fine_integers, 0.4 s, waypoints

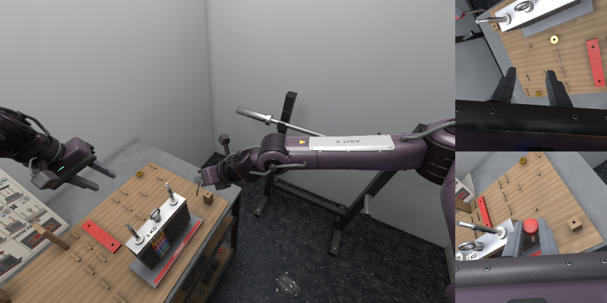R 532 50 261, 39 62 -68, 53 -76 -38, 20. L 470 292 356, 21 -32 -92, -43 82 -39, 42. Base. Camera 138 -4 759, 71 -5 -70, -7 -100 0
53188,4992,26110,-23971,-5573,-7664,2012,46970,29244,35583,-7230,28672,-5625,4177,0,0,0

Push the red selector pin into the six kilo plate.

48236,6057,29098,-24157,-450,-5066,0,46972,29275,35562,-7231,28670,-5623,4177,-7,1,2
